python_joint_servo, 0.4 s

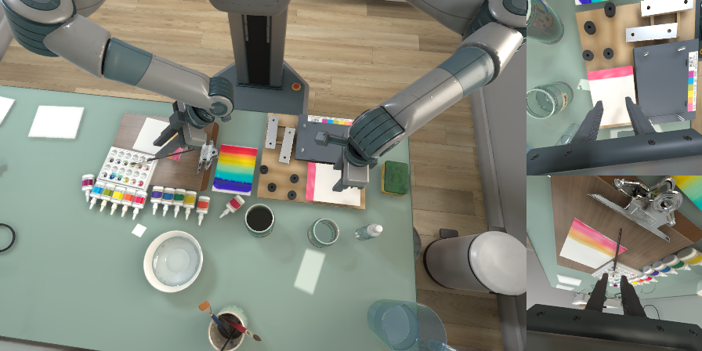R joints 104 12 -120 110 -102 108 -18, 586 -188 70, 30 -71 -64, 92 38 0, 27. L joints 99 50 -101 100 -85 85 140, 615 312 74, 0 0 -100, -100 -1 0, 50. Torso joints 554. Base. Camera 863 145 770, -31 -5 -95, -12 99 -1
right.servo_j([1.807, 0.210, -2.097, 1.913, -1.775, 1.883, -0.306])
right.gripper.move(0.027)
left.servo_j([1.734, 0.868, -1.767, 1.749, -1.481, 1.479, 2.444])
left.gripper.move(0.050)
torso.move(0.554)
base.move(0.000, 0.000, 0.000)

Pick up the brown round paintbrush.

right.servo_j([1.783, 0.175, -2.186, 1.903, -1.806, 1.800, -0.270])
right.gripper.move(0.016)
left.servo_j([1.734, 0.868, -1.767, 1.748, -1.481, 1.479, 2.445])
